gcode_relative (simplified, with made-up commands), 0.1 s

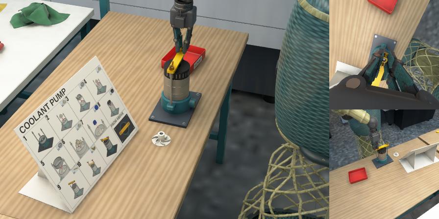R 544 -128 229, 0 0 -100, -100 -1 0, 12. Camera 122 1357 1131, 25 -75 -61, -95 -31 0

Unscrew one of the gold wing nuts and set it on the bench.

G91 G1 X0.0 Y-0.1 Z0.0 A0.0 B0.0 C5.8 S0.0
